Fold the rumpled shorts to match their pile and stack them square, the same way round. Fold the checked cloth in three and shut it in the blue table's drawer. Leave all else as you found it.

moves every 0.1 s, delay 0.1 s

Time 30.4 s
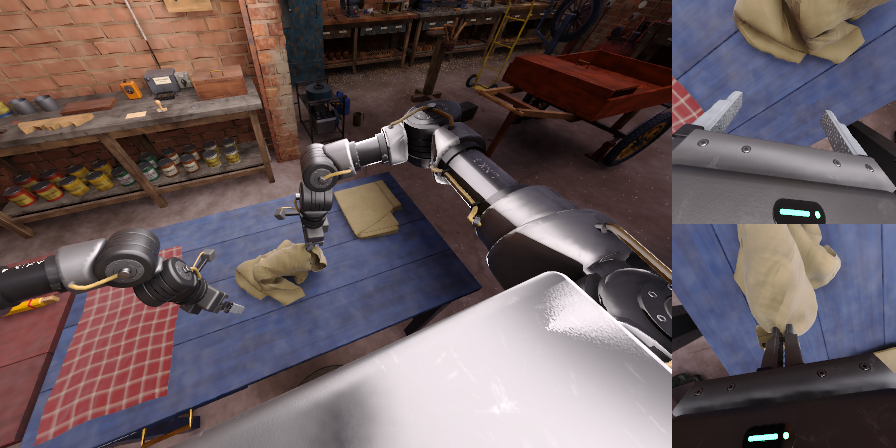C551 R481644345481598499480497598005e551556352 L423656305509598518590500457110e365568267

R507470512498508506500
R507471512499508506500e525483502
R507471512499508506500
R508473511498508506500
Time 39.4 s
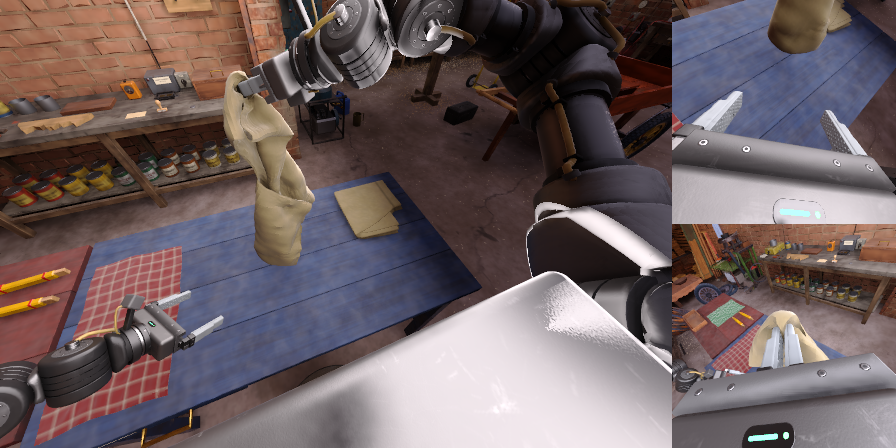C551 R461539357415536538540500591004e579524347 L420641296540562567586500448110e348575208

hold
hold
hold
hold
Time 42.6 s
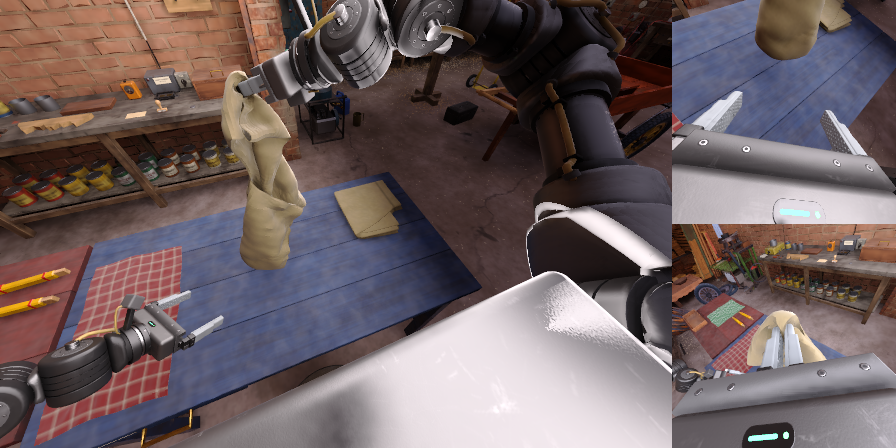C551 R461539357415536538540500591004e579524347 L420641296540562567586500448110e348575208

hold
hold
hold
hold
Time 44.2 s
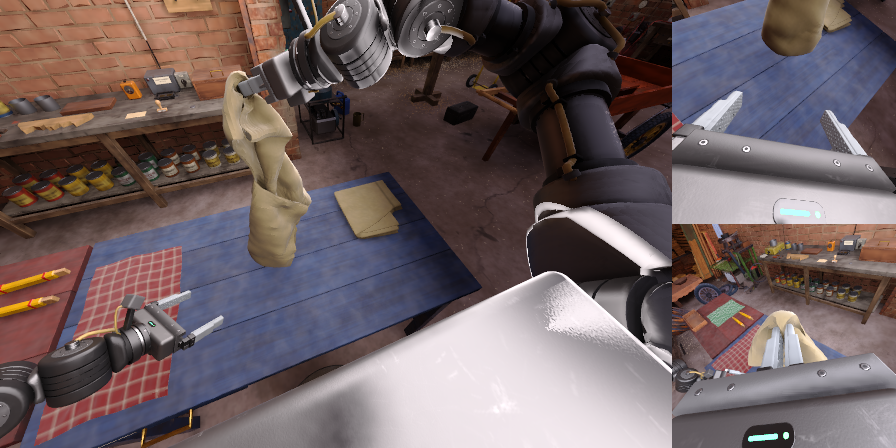C551 R461539357415536538540500591004e579524347 L420641296540562567586500448110e348575208

hold
hold
hold
hold
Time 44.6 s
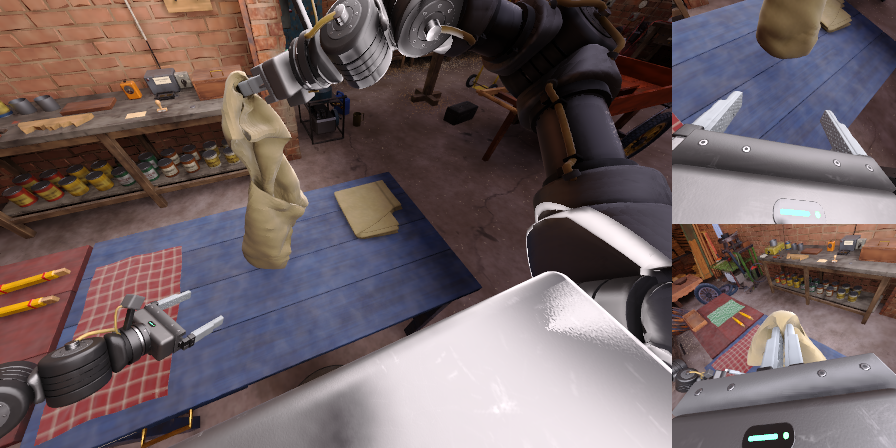C551 R461539357415536538540500591004e579524347 L420641296540562567586500448110e348575208

hold
hold
hold
hold
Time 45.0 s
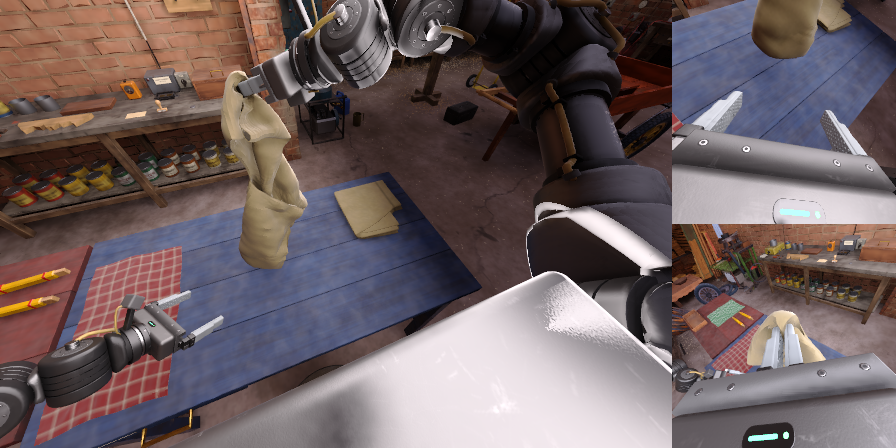C551 R461539357415536538540500591004e579524347 L420641296540562567586500448110e348575208

hold
hold
hold
hold
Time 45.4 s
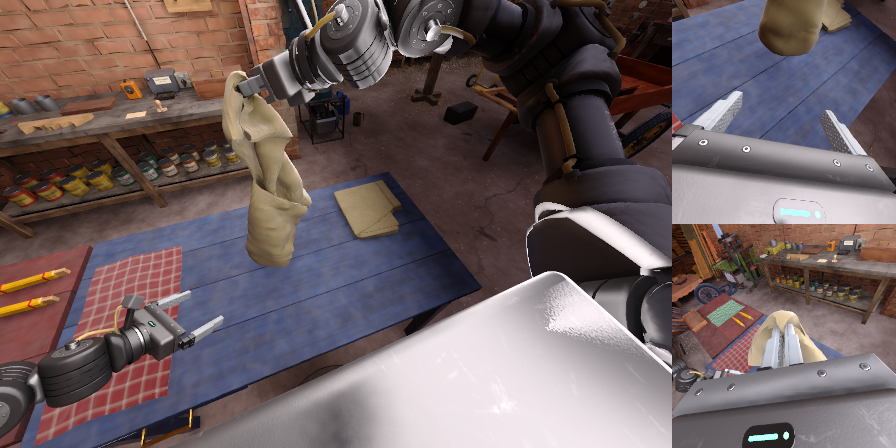C551 R461539357415536538540500591004e579524347 L420641296540562567586500448110e348575208

hold
hold
hold
hold
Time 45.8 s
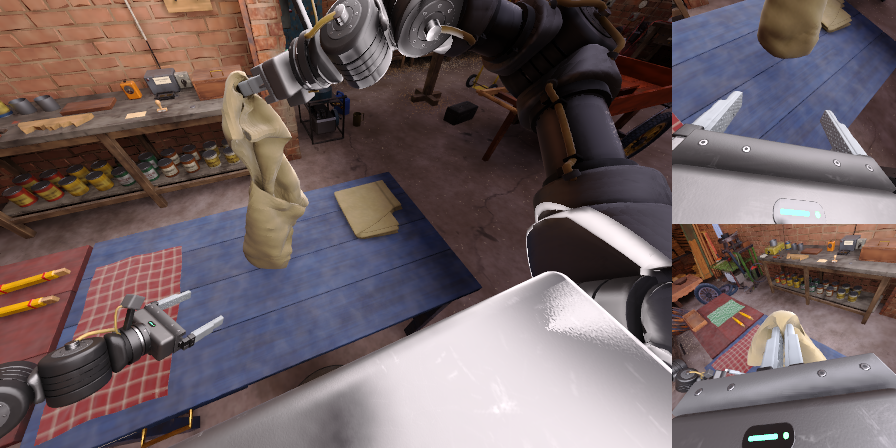C551 R461539357415536538540500591004e579524347 L420641296540562567586500448110e348575208

hold
hold
hold
hold
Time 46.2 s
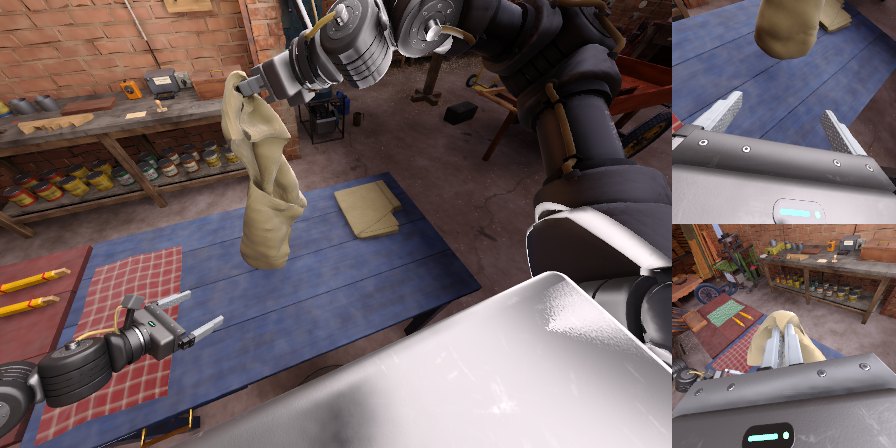C551 R461539357415536538540500591004e579524347 L420641296540562567586500448110e348575208

hold
hold
hold
hold
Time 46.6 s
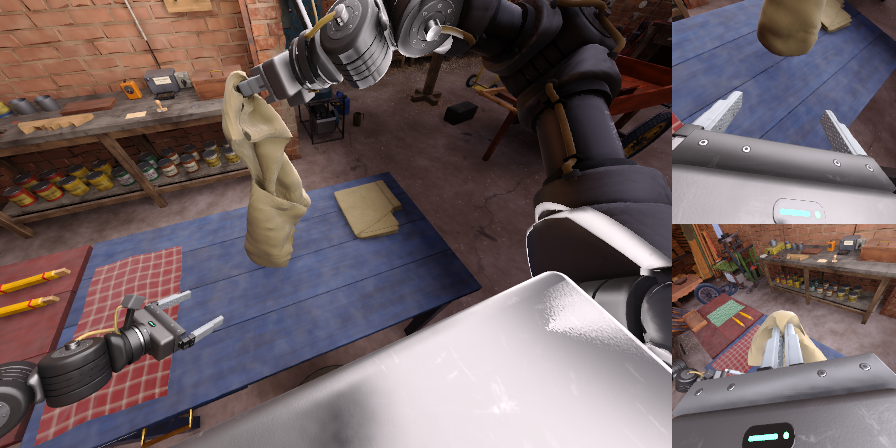C551 R461539357415536538540500591004e579524347 L420641296540562567586500448110e348575208

hold
hold
hold
hold
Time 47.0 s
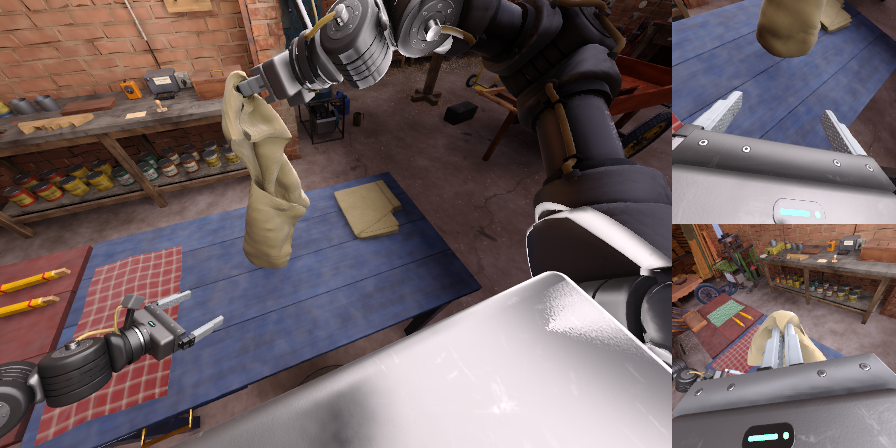C551 R461539357415536538540500591004e579524347 L420641296540562567586500448110e348575208

hold
hold
hold
hold
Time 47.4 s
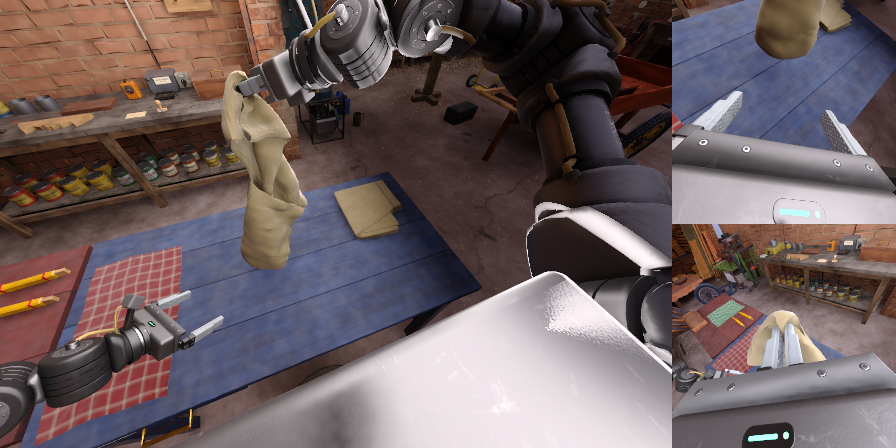C551 R461539357415536538540500591004e579524347 L420641296540562567586500448110e348575208

hold
hold
hold
hold
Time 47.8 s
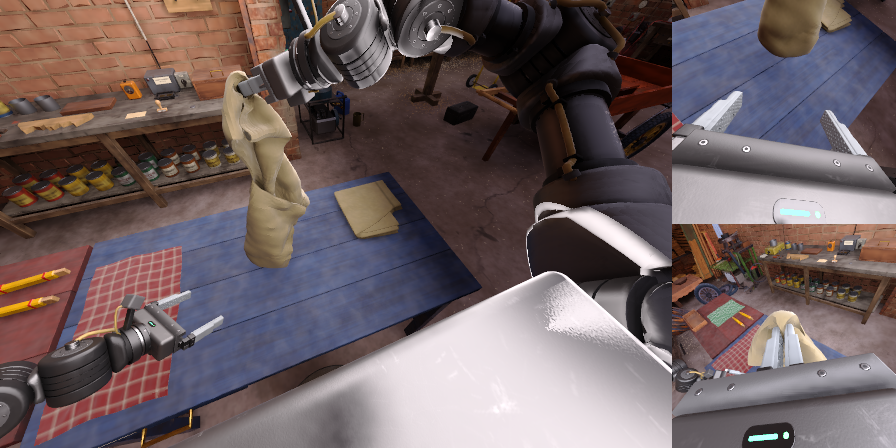C551 R461539357415536538540500591004e579524347 L420641296540562567586500448110e348575208

R496499499501498500500 L499499499
R491499498501496500500 L496498497499500500500
R485499498500495500500 L493497496
R480499497500493500500 L491497496499500501500
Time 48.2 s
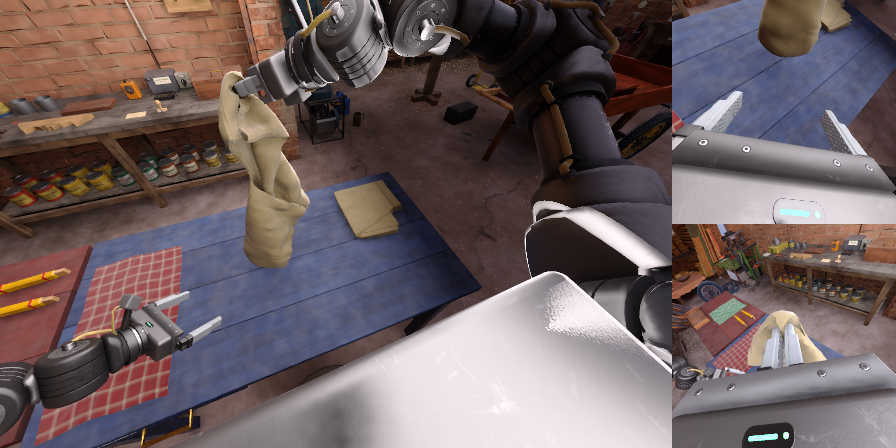C552 R456539357413537533535499594004e577525347 L418640294540563566586500448110e347574207

R477500497500491500500 L490497495498500501500
R477500497500490500500 L489496495498500501500
R478500497500490499500 L489496495498500501500
R479499496500490499500 L489496495498500501500
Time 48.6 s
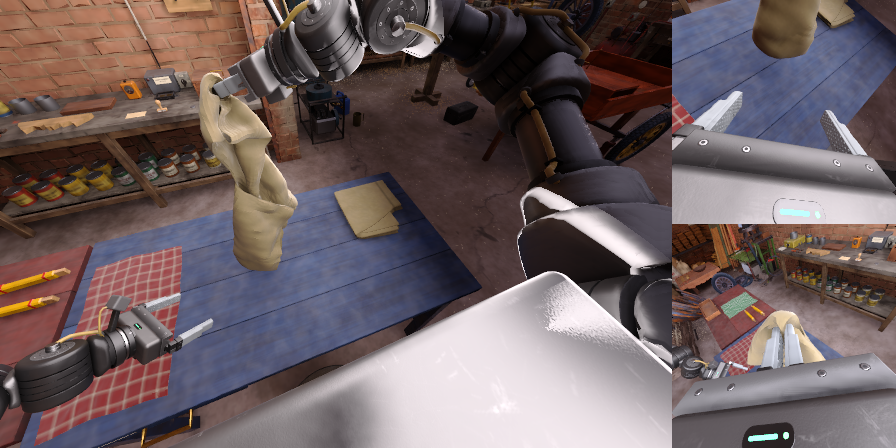C552 R448539356410538522523499597004e570528349 L414639293539565565586500448110e347570203

R480500495501490500500 L489496495498500501500
R480500495501490500500 L489496496
R482500496500490499500 L489496496499500501500
R484499496500490499500e485498500 L490497496498500502500
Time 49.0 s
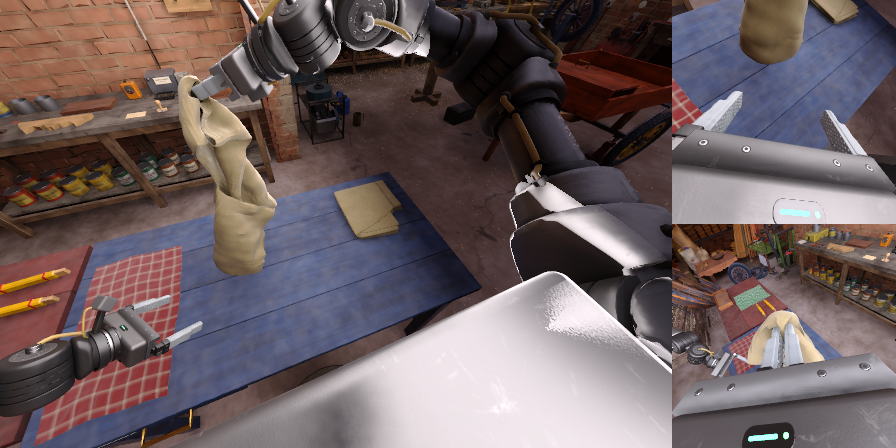C551 R440540354409539508509498600004e563529350 L409637291539567563586499448110e346567200

R485500496500490500500e486499500 L491497497498500502500
R486500496500490500500 L491497497498500501500
R487500496500491500500 L491497497498500501500
R488500496500491499500 L491497497498500501500
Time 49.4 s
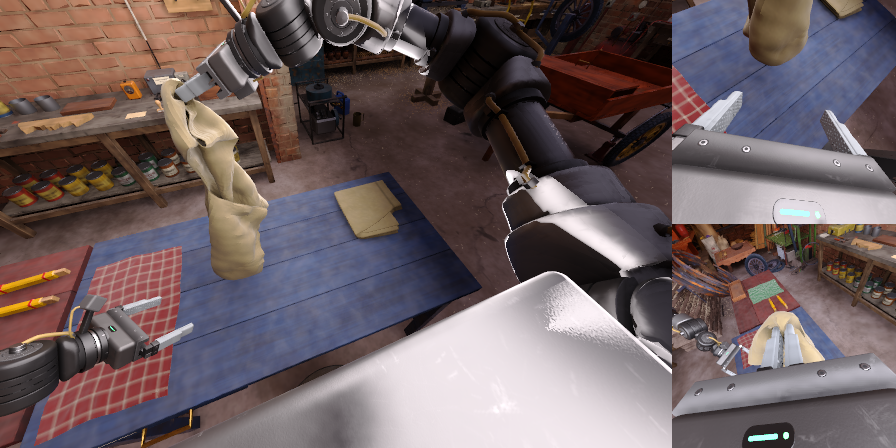C552 R433540352409541494493498600004e557529350 L404636290537570561586500448110e346565198

R489501495500490499500 L492498497498500501500
R490500495500490499500 L492498498498500501500
R491500496500490499500 L492498498
R493500497500490499500 L492498498499500501500
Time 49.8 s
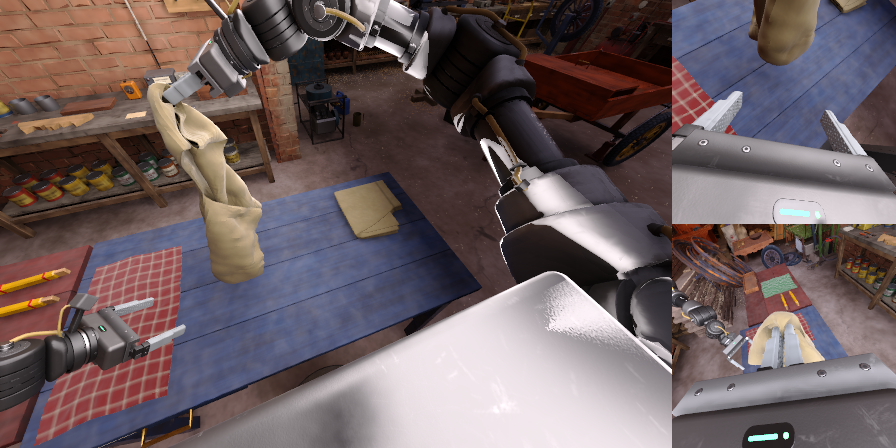C552 R428540351412543481478499598004e550528349 L401635289536572560586500449110e346563197

R494501496500490500500 L493498498498500502500
R495501496500490500500 L493498499
R496501496500490499500 L493499500498500501500
R497501497500490499500 L493499500498500501500
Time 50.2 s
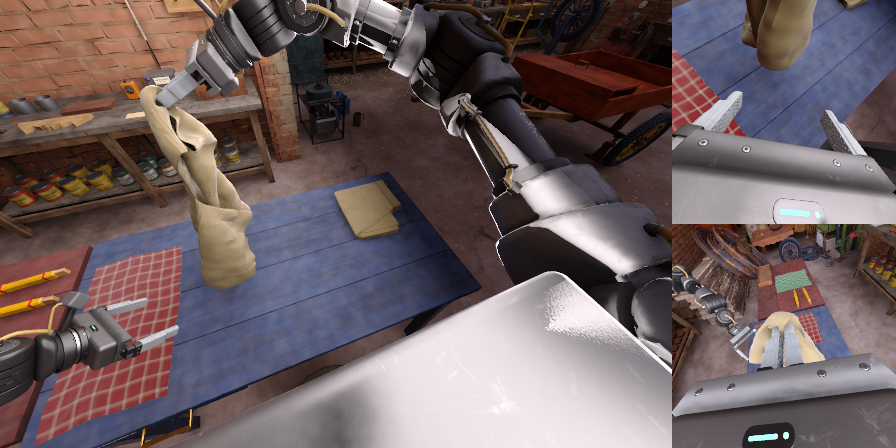C552 R426541349415544470466499594004e544527348 L398635288535574558586500449110e346562196

R497501497500490499500 L494499500498500501500
R498501497500490499500 L494499499498500501500
R500501497500491499500 L495500500498500501500
R501503497500492499500 L495500500498500502500
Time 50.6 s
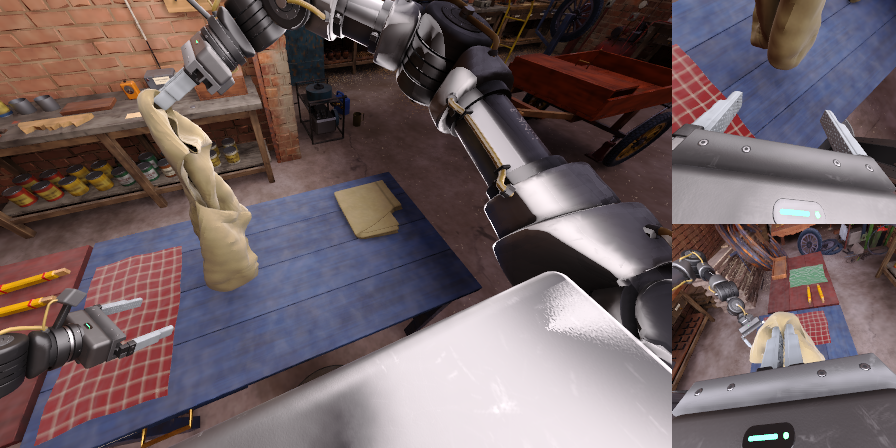C551 R425542348421545458453500588004e538524346 L396635288534576556586499449110e346561197

R502509498501494498500 L495500500497500502500
R503517498502496497500 L494500501497500502500
R505526498502497497500 L494501501497500502500
R506532498502498497500 L495500501496500502500
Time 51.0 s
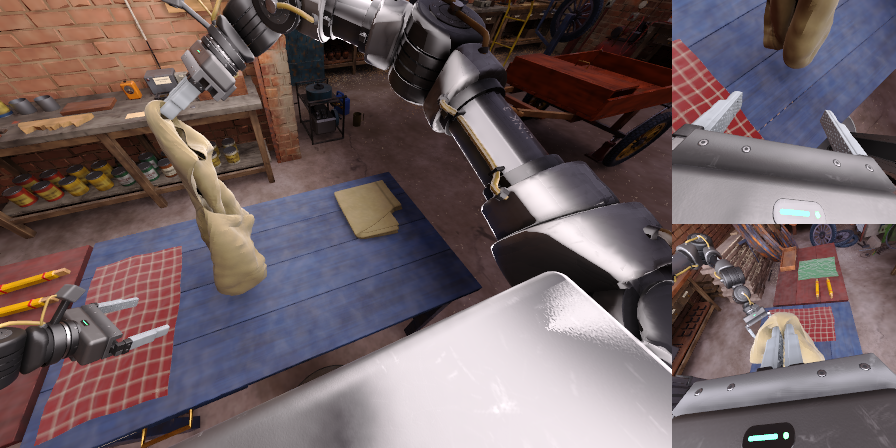C551 R427551347427550454447500585004e536525346 L393635289531579552586500449110e346561199

R507535498502498497500 L496500502496500502500
R508534497502498497500 L497500502497500502500
R509531497502499497500 L497500502497500502500
R509526497502500497500 L498500501
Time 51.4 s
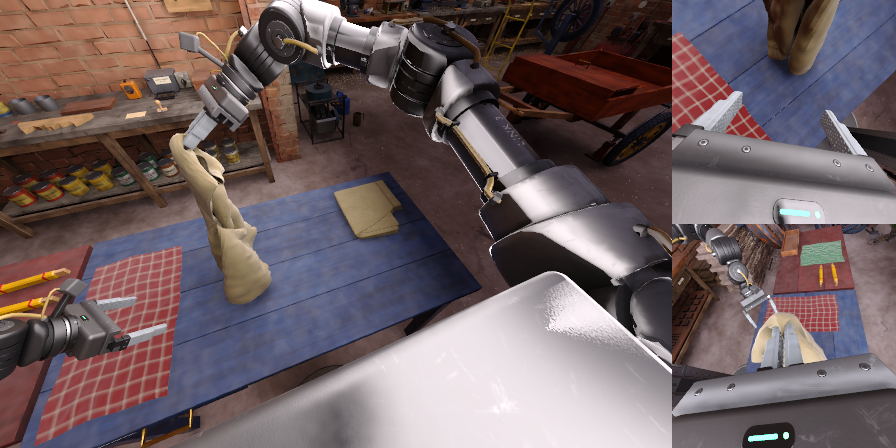C552 R430565346430555454445500584004e538531348 L391635290529583548586500448110e345561202

R510524497502500497500e509505503 L499500501499500501500
R511524497502500497500 L499500501499500501500
R513523497501501498500 L499500502499500501500
R514522497501501498500
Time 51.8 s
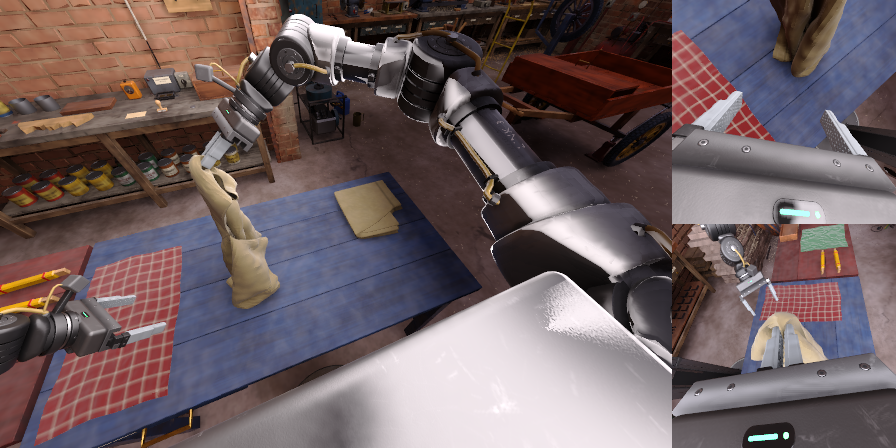C551 R434575345432558456446500584004e542534349 L391635290528584547586500448110e345561204

R510514498 L500500501
hold
R500500499
hold
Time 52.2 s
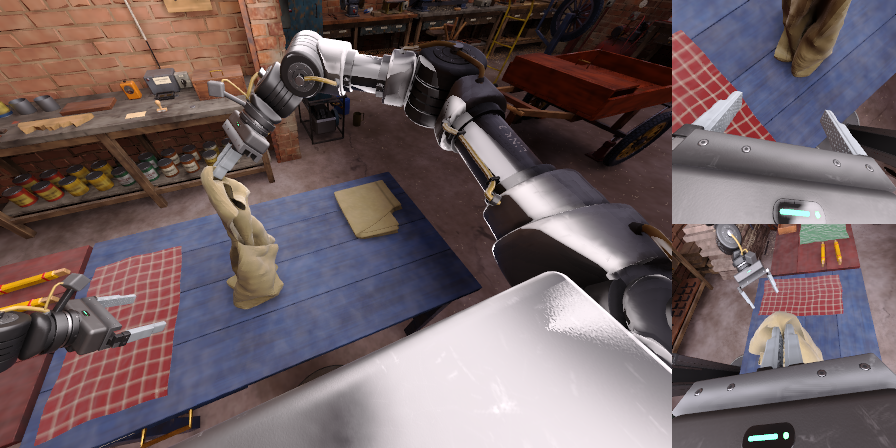C551 R436577345432559457446500584004e544536350 L390635290528584547586500449110e345561204

R500499499500500500500
hold
R502501500
R508510499501501499500 L500499500499500500500
